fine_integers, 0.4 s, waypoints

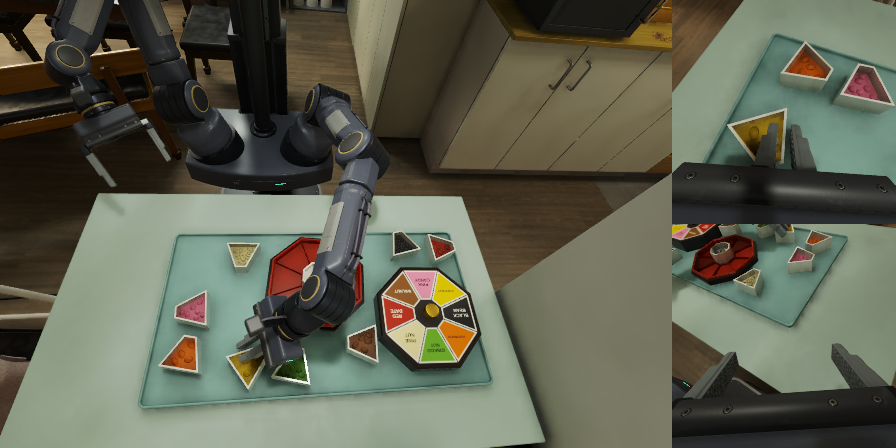R 340 -231 911, 58 45 -68, 56 -82 -7, 110. L 711 10 825, 18 -65 -74, -96 -26 0, 14. Base. Camera 841 103 1479, -53 13 -84, 7 99 10
33996,-23114,91150,-25266,-7401,-10682,11000,71149,995,82513,20541,-15662,7913,1381,0,0,0

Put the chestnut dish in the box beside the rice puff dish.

33989,-23115,91151,-25266,-7406,-10695,11000,71149,1001,82524,20556,-15660,7929,0,-8,-5,-3
